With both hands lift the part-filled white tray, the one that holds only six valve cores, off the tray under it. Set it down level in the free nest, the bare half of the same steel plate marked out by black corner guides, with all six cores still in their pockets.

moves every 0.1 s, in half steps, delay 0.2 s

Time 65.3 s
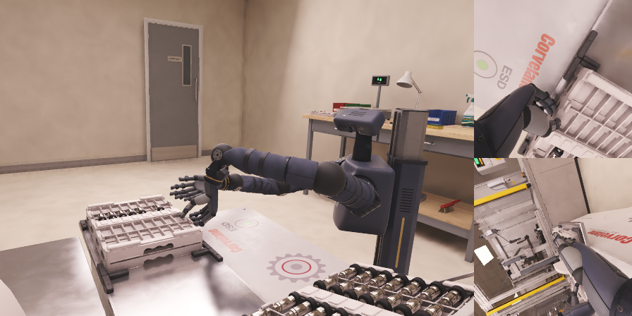C513 R460579535468435431420558483028t556604574i526641600m505653602r482645597l460623585e553615623 L463601482416553485448415491016t514469625i521438625m504438625r488440622l472438609e559560459

L496506496500500502500t502497500
hold
Lt501496499
L500502498t501495499
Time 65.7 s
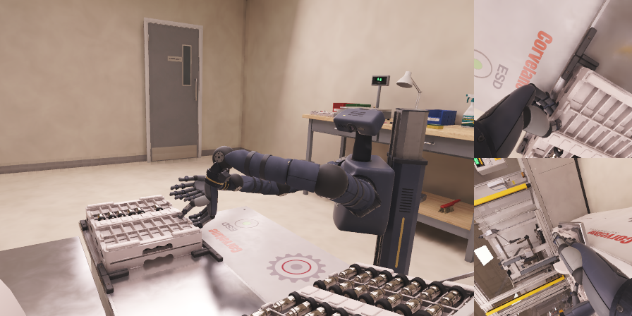C513 R460579535468436431420558483028t556604574i526641600m505653602r482645597l460623585e553615623 L462601481415550485451413491017t515470625i521439625m504438625r488438622l472436609e560561458

hold
Lt501495498
L500502500498500504500t500495499i500501500m500501500r500501500l500501500
L500504500497502510500t500495499
L502504498497504516500t500495499
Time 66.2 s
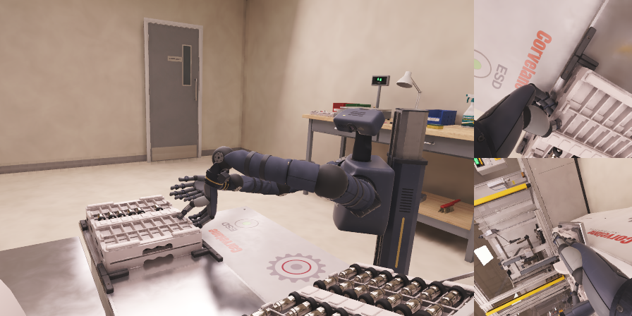C513 R460579535468436431420558483028t556604574i526641600m505653602r482645597l460623585e553615623 L462601481415550485451413491015t515470625i521439625m504439625r488438622l472436609e560561458

L502502496497504516500t500494499
L500498496497504514500t500494499
L498492496497504514500t500494499m500499501
L498488496499504512500
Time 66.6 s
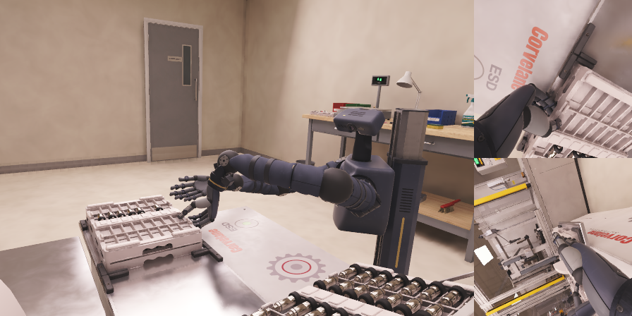C513 R460579535468436431420558483029t556604574i526641600m505653602r482645597l460623585e553615623 L461601481410541486460409494013t515468625i521440625m504440625r488439622l472437609e563563454

L498486496499502508500
L498486496498500506500m500502499
L498488498i501502500m500503499
Lt500499499m500504498
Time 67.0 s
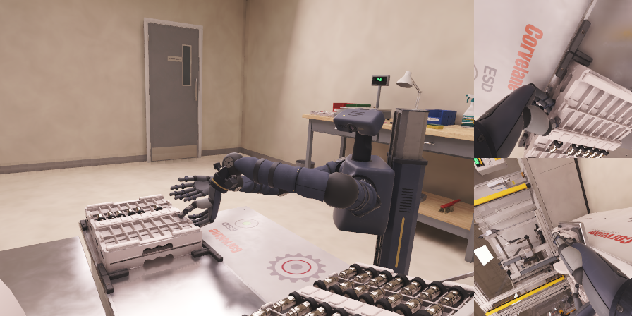C513 R460579535468436431420558483029t556604574i526641600m505653602r482645597l460623585e553615623 L461599480406533488467406496012t515465624i521438626m504437626r488439622l472437609e566565452

Li500503499m500505498
L500498502t500499500i500503499
Lt500499500m500505498
Lt500499500i500503499
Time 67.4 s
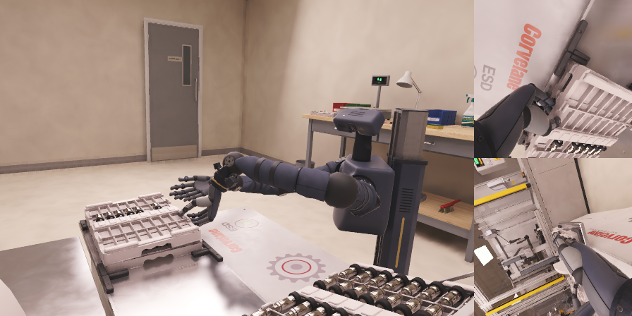C513 R460579535468436431420558483029t556604574i526641600m505653602r482645597l460623585e553615623 L461598480406532488468405496012t515465624i522439626m504438626r488439622l472437609e566565452

Lt500499500m500505498
Lt500500499
L500496500t500500499r500499500
L500490500t500499500i499502499m501505498
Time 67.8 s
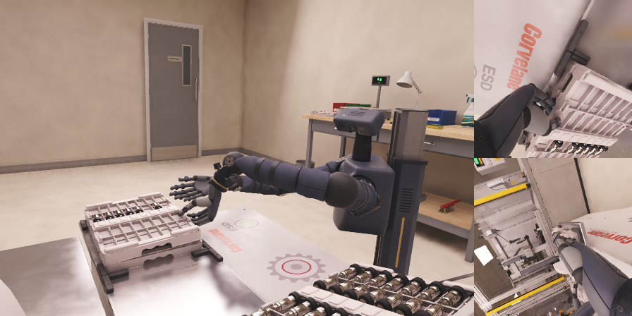C513 R460579535468436431420558483029t556604574i526641600m505653602r482645597l460623585e553615623 L461598480406532488468405496012t515466624i521440625m503439626r488440622l472437609e566564452

L500482500500500498500t500499500
L498478500502500496500t500499500m501503499r500503500l500503500
L498476500502500496500t500495498i500502499m500502499r500506500l500506500
L498478500500500496500t501492497i500504499m500503499
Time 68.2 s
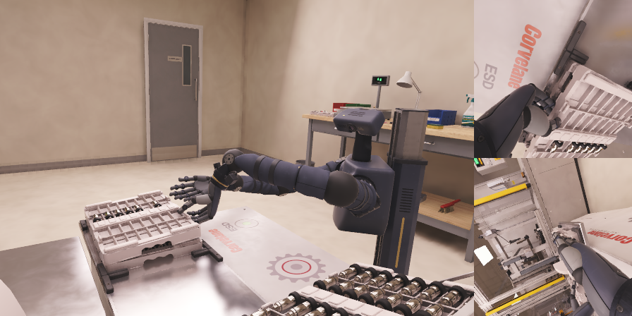C513 R460579535468436431420558483029t556604574i526641600m505653602r482645597l460623585e553615623 L461596480406533488467406496012t515467624i521440625m504440625r488439621l472437609e566564452

L498478498500500496500t501493498r500503500
L498482498t501492498i500505499
L498486498502498498500t500491497i500506498m500504498r500501500
L500490500t500492498
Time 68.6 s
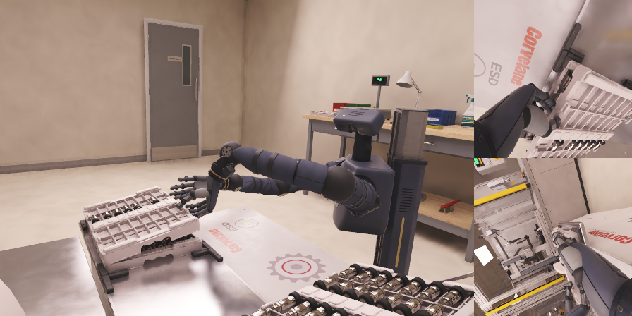C513 R460579535468436431420558483029t556604574i526641600m505653602r482645597l460623585e553615623 L460591480407536489464407496010t516465624i521441625m504439626r487443622l472443609e564561454

L500492500500498498500t500494499i500504499r500502500
Lt500495499
Lt500496499i500503499m500502499
Lt500498499i499502499r500501500
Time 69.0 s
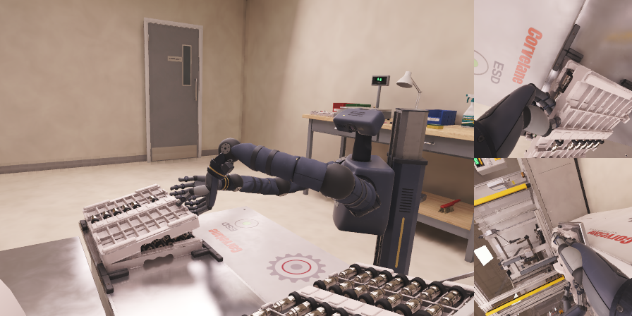C513 R460579535468436431420558483029t556604574i526641600m505653602r482645597l460623585e553615623 L460590480408537488463407495010t515466624i521441625m504440625r487444622l472443609e564560455

Lt500499500
Lt500499500i500501500m500501500
Lt499500500
hold
R502498500
Ri500500499 Li500501500r500502499
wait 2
Ri501504495 Lt501500500
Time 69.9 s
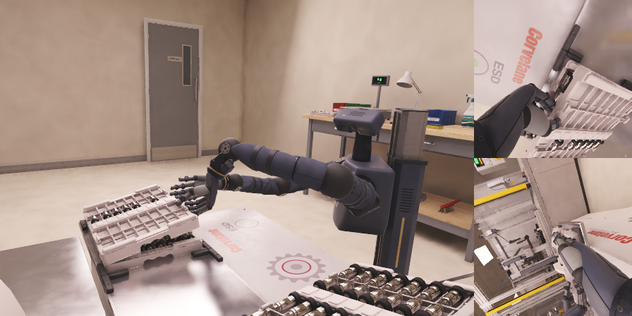C513 R460579535468436431420558483029t556604574i526641600m505653602r482645597l460623585e553615623 L460590480408537488463407495013t515467624i521439626m504439626r487444622l472443609e564560455

Re502504498
Re504508496
Re504510494
Re503510492
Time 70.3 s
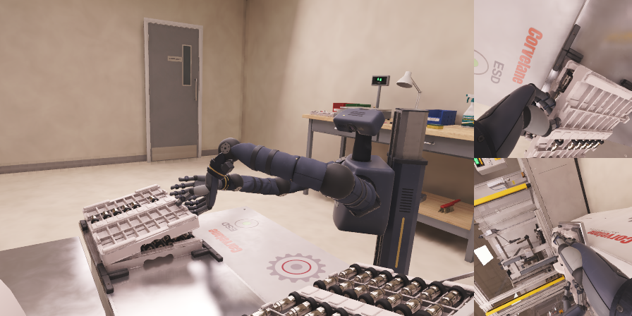C513 R460579535468436431420558483028t556604574i526640601m505653602r482645597l460623585e553615623 L460590480408537488463407495013t515467624i521439626m504439626r487446621l472443609e564560455

R498498496502498502500
R493496492504496502500 Lt500501500
R491494487504496502500
R489494479506494502500
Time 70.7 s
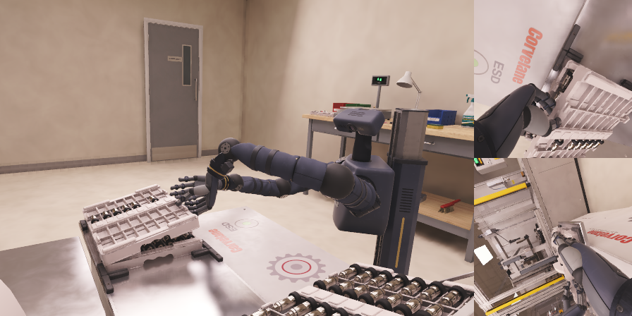C513 R460579535469436430420558483028t556604574i526640601m505653602r482645597l460623585e553616622 L460590480408537488463407495013t515467624i521439626m504439626r487446621l472443609e564560455

R480496475 L504500502500502500500t500499500i500501499m500501499r500494500l500494500
R470498478
R475500480
R481496487
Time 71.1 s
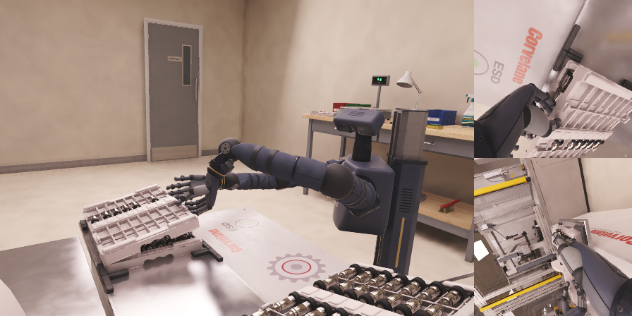C513 R457578530472438427420557482028t556604574i527641601m505653602r482645597l460623585e551605619 L460590480408537488463407495014t515467624i521439626m504439626r487445621l472442609e564560455

R488494495e502470474 Lm501502499
R494492498e501476488 Li499502500m501503499
R498492500
R500492500m500499501
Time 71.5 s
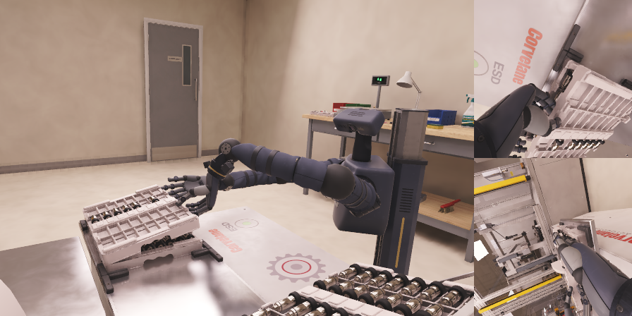C513 R452578527472438427420557482028t556604574i527641601m505653602r482645597l460623585e551596611 L460590480408537489463407495013t515467624i521439625m504438626r487440621l472437609e564560455

R500490500 Li500502499m500503499
R502490500 Li500502499
R502494500
Lm499502499
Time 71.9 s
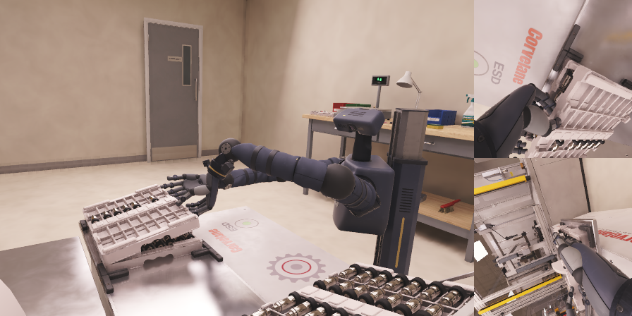C513 R452576527472438427420558482029t556604574i527641601m503654600r482645597l460623585e551594611 L460590480408537489463407495012t515467624i521440625m505440625r487440621l472437609e564560455

Rm502498503
hold
Lt499498500m500501499
Rm502497504
L502498502
Rm503496504 Li501500500
